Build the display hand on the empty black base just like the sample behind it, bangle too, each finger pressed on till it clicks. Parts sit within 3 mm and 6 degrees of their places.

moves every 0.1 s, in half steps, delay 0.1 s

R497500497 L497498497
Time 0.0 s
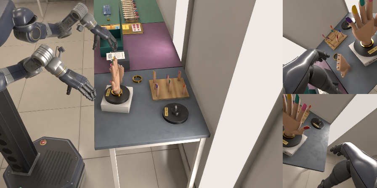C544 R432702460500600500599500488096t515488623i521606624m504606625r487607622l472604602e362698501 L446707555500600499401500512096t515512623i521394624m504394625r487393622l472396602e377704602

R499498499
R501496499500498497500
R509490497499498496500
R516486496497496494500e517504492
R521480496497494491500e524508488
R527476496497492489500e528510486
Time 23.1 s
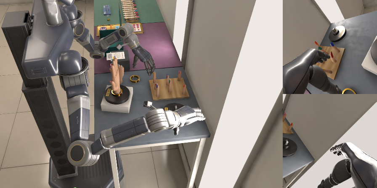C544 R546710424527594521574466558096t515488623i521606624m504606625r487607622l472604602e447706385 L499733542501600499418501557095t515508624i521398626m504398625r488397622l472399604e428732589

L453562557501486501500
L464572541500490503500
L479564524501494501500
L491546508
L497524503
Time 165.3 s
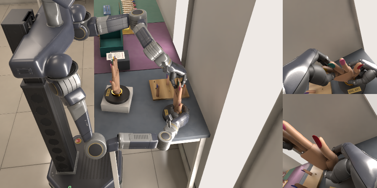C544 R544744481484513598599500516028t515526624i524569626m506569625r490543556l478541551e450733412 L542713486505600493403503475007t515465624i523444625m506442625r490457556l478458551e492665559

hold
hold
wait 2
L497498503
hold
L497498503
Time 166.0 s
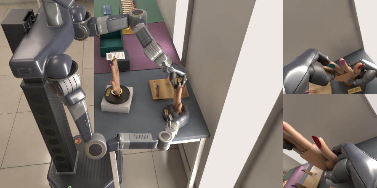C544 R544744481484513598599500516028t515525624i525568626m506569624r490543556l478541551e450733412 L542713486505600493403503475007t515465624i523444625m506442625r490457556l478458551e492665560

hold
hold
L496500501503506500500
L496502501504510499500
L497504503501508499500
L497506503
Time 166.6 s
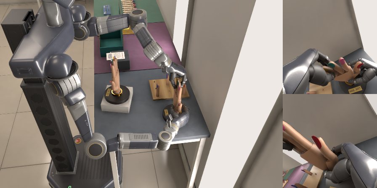C544 R544744481484513598599500516028t515525624i525568626m506569624r490543556l478541551e450733412 L542714486505600494402503478007t515465624i523444625m506442625r490457556l478458551e492665560

L497508503
L496512501t501484494i498510496m500508496
L496516501t502482493i498511496m500509496
L497520503t502479493i498512496m500509496
L497524503t502478492i498512495
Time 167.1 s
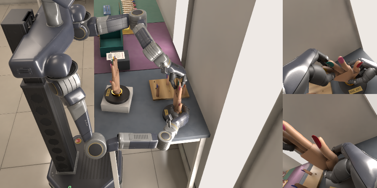C544 R544744481484513598599500516028t515526624i525569626m506569624r490543556l478541551e450733412 L542715486506600494402505481007t515465624i523444625m506442624r490457556l478458551e492666561

L497528503m500510496
L496532501t503478491m500509496
L494534503e501512496
L494534503e500506500
Le500508500
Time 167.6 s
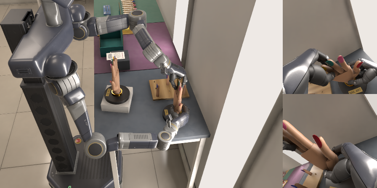C544 R544744481484513598599500516028t515526624i524569626m506570624r490543556l478541551e450733412 L543716486507600494402506481006t515464624i525444625m506441624r490457556l478458551e492667561

hold
hold
L494520503
L494510503
L494500503
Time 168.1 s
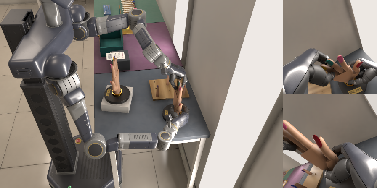C544 R544744481484513598599500516028t516526624i524569626m506569624r490543556l478541551e450734412 L542716486507600494402505481006t515463623i525444625m506441624r490457556l478458551e492666561

Ri498489497m500493498 L494492503
L494492503
Lt502482494i497511497m499509497
Lt502480493i496512496m499510496
Lt503478491
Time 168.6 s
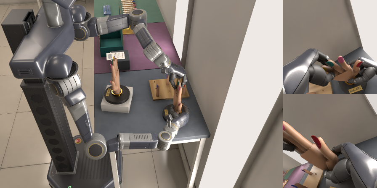C544 R544744481484513598599500516028t516525624i524569625m507569624r490543556l478541551e450734412 L542715486505600494402504481006t515464624i525444625m506441625r490457556l478458551e492666561

Lt502483494i497509497m500507497
L499500501t501494498i500503499m500502499
L499502501t500501500i501499500m500499500
Lt500502500i501498500m500498500
L496502501t500503500i500497500m500497500
Lt500504500i500496500m500496500
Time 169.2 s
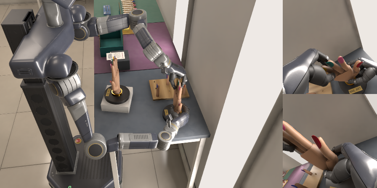C544 R544744481484513598599500516028t515526624i524569625m507569624r490543556l478541551e450734412 L542715486505600494402504481009t514466624i525443626m506440625r490457556l478458551e492666561

Lt501511500i499487499m500488500r500502503l501502502
Li499487499m500490500r500503504l501503503
Li499491500r500502507l500502505
Lt500503500
Lr500501503l501500503
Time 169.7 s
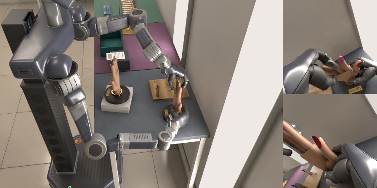C544 R544744481484513598599500516028t515526624i524569625m507569624r490543556l478541551e450734412 L542715486505600494402504481032t515477624i524429625m506429625r490459559l479461554e492666561

L497488503r500500502l501500502
L497478511500498500500r500500502
L494486540499494501500r500500502l500500502
L491504571499488501500e488500559
L488520596497484503500r500500501e481506578
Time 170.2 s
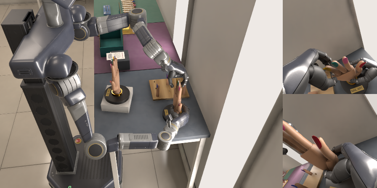C544 R544744481484513598599500516028t515526624i524569625m507569624r490543556l478541551e450734412 L542713488505600494402504480036t515478624i524428626m506428625r490460565l479461558e492665564

L486530606499484504500e475514580
L486538609499482504500e469524580
L487538610497482503500e462526582
L487538610496482504500e455522580
L486540609496482504500e452520572
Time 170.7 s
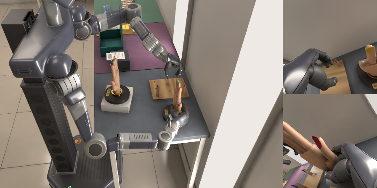C544 R544744481484513598599500516028t515526624i524569625m507569624r490543556l478541551e450733412 L539721517503600492407500463036t515478624i524428626m506428625r490460566l478461559e484669586

L486538603497484503500e450518566
L488534593499484504500
L491524568500488503500
L494516540500494500500
L497506520500498500500
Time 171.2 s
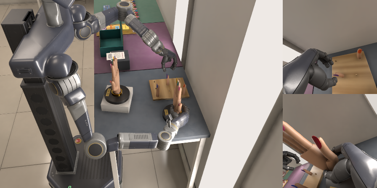C544 R544744481484513598599500516028t515526624i524569625m507569624r490543556l478541551e450733412 L536731543501599490413496450036t515478624i524428626m506428625r490460566l478461559e471674602

hold
hold
hold
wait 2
L499498499
hold
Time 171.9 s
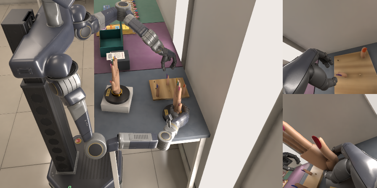C544 R544744481484513598599500516028t515526624i524569625m507569624r490543556l478541551e450733412 L536732545501599490414496449036t515478624i524428626m506428625r490460566l478461559e469675604

hold
L497500500
hold
L497502500t500496500i500506499m500504500
L497514497t500495500i500507499m500505500
L499532496i500506500m500505500
L500544494499500499500t500496500i500504500m500505500e504520493
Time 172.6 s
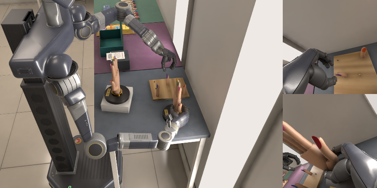C544 R544744481484513598599500516028t515526624i524569625m507569624r490543556l478541551e450733412 L536733545501599490414496449029t515475624i524433625m506431625r490460566l478461559e469676604

L499550493t500496500i500505500m500505500e503522494
L499552493t500496500i500505500m500505500e504530490
L499552493t500496500i500505500m500505500e504530490
L499544496t500496500i500505500m500505500e504522490
L497534497t500496500i500505500m500505500
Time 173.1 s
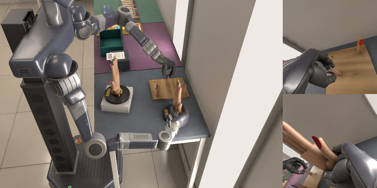C544 R544744481484513598599500516028t515525624i524568625m507569624r490543556l478541551e450733412 L536747543502599489414496449015t515470624i524440625m506439625r490460566l478461559e470683602

L499518499t500496500i500505500m500505500
L499506499t500495500m500505500
Lt500497499i499502499m500501499
Lt500492497i499503498m500502498r500500498l500499498
Rt503513497m499493498 Lt501488496i498505498m500504497r500500497l501500497
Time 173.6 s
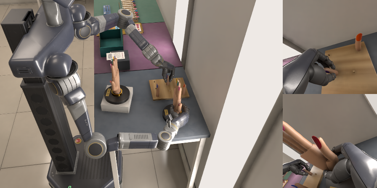C544 R544744481484513598599500516028t515526624i524569625m507569624r490543556l478541551e450733412 L536752543502599489414496449008t515467625i524444626m506444626r490460566l478461559e471685601

Lr500500497l501499497
L497496500t501487496i498507498m500507497r500500497l501499497
L496482501t502480493i498511496m500510496r500500497
L497462500t502479492m499510495r500500497l500500498
L499440496m499511495r500500497l500500498e506466503
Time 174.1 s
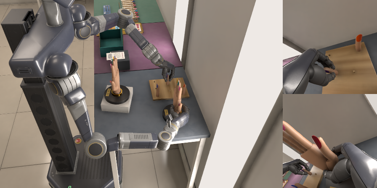C544 R544744481484512598599500516028t515525624i524569625m506569624r490543556l478541551e450733412 L536751543502599489414496449005t515465624i524445626m506444625r490460561l479460555e471685601

L500426486t502478491i497512495m499512494l500500498
L502424453t502479492r500499497l500499498
L505428419e550472445
L508434403501500499500e559470426
L507436395e558466416
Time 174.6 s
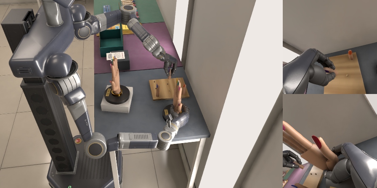C544 R544744481484513598599500516028t515525624i524569625m506569624r490543556l478541551e450733412 L538731530502599489414496450004t515464624i523445625m505444625r490459557l478459552e477676595

L507438393500500497500r500499499l500499499e552468407
L507438390e544472404
L507440395e535470401
L505446402499500499500r499498499e525474408
L504460429
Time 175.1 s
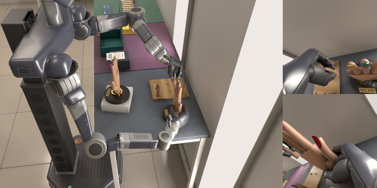C544 R544744481484512598599500516028t515526624i524569625m506569625r490543556l478541551e450733412 L540716504503599490414497449004t515464624i523446625m505444625r490458556l478458551e490667570

L502474456500500497500
L499488482
hold
hold
hold
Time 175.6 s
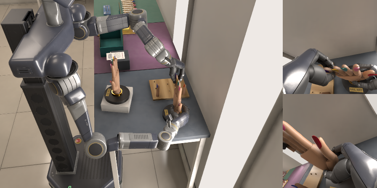C544 R544744481484512598599500516028t515526624i524569625m506569625r490543556l478541551e450733413 L541710492504599490414498449004t515464624i523446625m505444625r490457556l478458551e492665559

hold
hold
L499498504
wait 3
L497498494501504499500
L497500491503506497500
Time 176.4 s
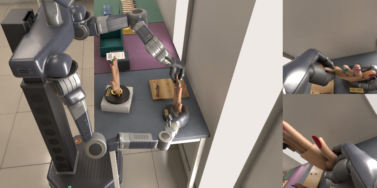C544 R544744481484512598599500516028t515526624i524569625m506569625r490543556l478541551e450733413 L541710493504599489414498449004t515464624i523446625m505444625r490457556l478458551e492665560

Rt501513497i499490498m500494499 L497504494
L499508499
L499512501
L497514503
L497512503
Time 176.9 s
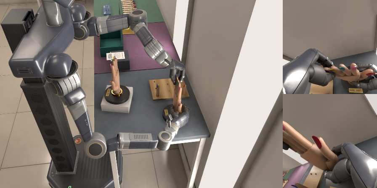C544 R544744481484512598599500516028t515526624i524569626m506570625r490543556l478541551e450733412 L542712491505599491412500452004t515464624i523446625m505444625r490457556l478458551e493666558

L497508503
L499504501
hold
hold
hold
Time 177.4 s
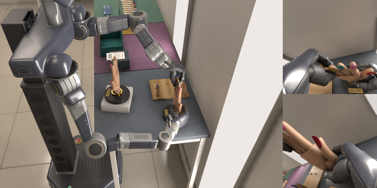C544 R544744481484512598599500516028t515526624i524569626m506570625r490543556l478541551e450733412 L542714491505599491412500452004t515464624i523446625m505444625r490457556l478458551e493667559

L497500503497500500500
L497502506494498500500
L497504506496498501500
L496508501
L497510500
L497514500
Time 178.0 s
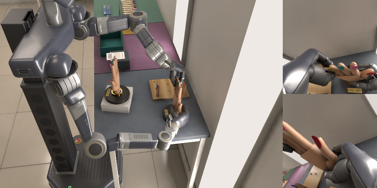C544 R544744481484512598599500516028t515526624i524569626m506570625r490543556l478541551e450733412 L542715492505599488413498451004t515464624i523446625m505444625r490457556l478458551e492668560

L497520500
L496524499e500504497
L494526500
L496530499500500503500
L497534500
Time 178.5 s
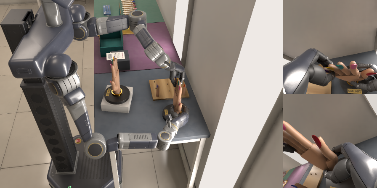C544 R544744481484513598599500516028t515526624i524569626m506570625r490543556l478541551e450734412 L542716492506599488413499451004t515464624i523446625m505444625r490457556l478458551e492668560

L496536499
Rt502512498m500492498 L494536500
hold
L494534497
L494534497
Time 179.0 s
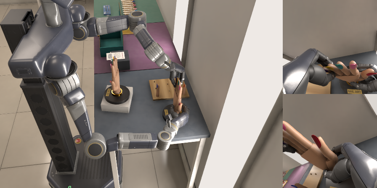C544 R544744481484513598599500516028t515526624i524569626m506570625r490543556l478541551e450733412 L542716492506599488413499450004t516464624i523446625m505445624r490457556l478458551e492668560

L493532499
L493522499
L493512499
L494502497
L494494500
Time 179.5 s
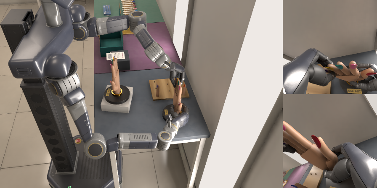C544 R544744481484513598599500516028t515526625i524569626m506570625r490543556l478541551e450733412 L542716492505599488413499450004t516464624i524446625m505445625r490457556l478458551e492668560

L494494500
hold
hold
hold
Rt501510497i499492498m499495498 L497500503t501483494i498508497m500508496
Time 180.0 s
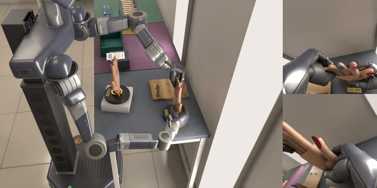C544 R544744481484513598599500516028t515525625i524569626m506569625r490543556l478541551e450734412 L542716491504599488413498451004t516464624i524446625m505444625r490457556l478458551e492668560

Rt500503499i500497499m500498499 L497504503t500494498i499503499m500503499
Rt500499500i500501500m500501500 Lt500501500i500499500m500499500
Rt500498500i500502500m500502500 Lt500502500i500498500m500498500
Rt500497500i500503500m500503500 Lt500503500i500497500m500496500
Rt500495500i500504500m500504500 Lt500504500i500496500m500496500
Rt500489500i499511500m500511500r500500503l500499502 Lt500511500i501485500m500487500r500502504l500502504
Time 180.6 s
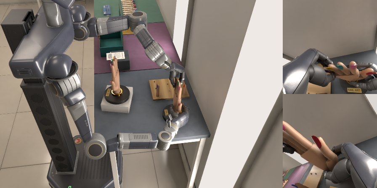C544 R544744481484513598599500516034t515523625i525572626m506572625r490543556l478541551e450734412 L542716492505599488413498451009t516467624i524443625m505442625r490457556l478458551e492668560

Rt500487500i499512500m500512500r500499504l501498506 Lt500518500i501475499m501479500l500501503
Rm500508500r500498507 Lt500520500i499475499m501478500r500502507l501502505
R499498499r500499504l500500502 L499496501i499486500r500500504l500500503
R500498489r500501503l500500502 L499484504i499496500r500500504l500500503
R502496476r500500502 L497472511l500500502
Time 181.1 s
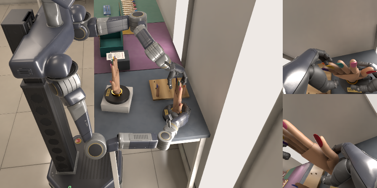C544 R543744481484513598599500517060t515509625i524584626m506584625r490541562l479540557e450734412 L542716492504599488413498451058t516488624i524415625m506417625r490459562l478460556e492668560

R506492460r500500502l501499503 L495464544i500501500r500500502e492480538
R506490446 L495460578t499500500r500500502l501500501e484474569
R508482434r500499501 L495460603l501500501
R511474425r500499501 L493464616r500501501
R514466417 L494468617l500501501e458494594
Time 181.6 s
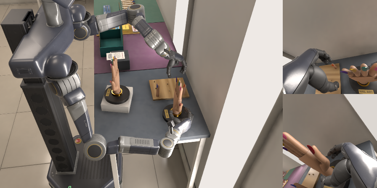C544 R546742469484512598599500516061t515509625i524585626m506585625r490541565l479539559e451731409 L541707506505599488413498451060t515491624i524416625m506415625r490459566l478460558e489663573

R511462414 L494472609e454490584
R509464421 L495478581e463490559
R508468434 L495486549l501500500
R505480462 L497494523
hold
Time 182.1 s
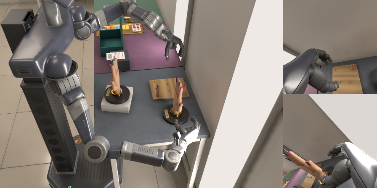C544 R549733447484513598599500516061t515509625i524585626m506585625r490540566l479539560e455724401 L540700531505599488413498451060t515491624i524416625m506415625r490460566l478461559e478662593

R499500501 L499500501
hold
hold
hold
hold
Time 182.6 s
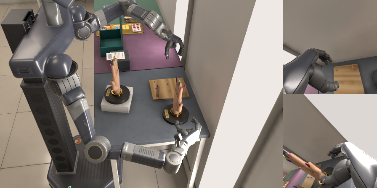C544 R550732446484513598599500516061t515509625i524585626m506585625r490540566l479539560e455723401 L540700532504599488413498451060t515491624i524416625m506415625r490460566l479461559e478662594

hold
hold
hold
hold
hold
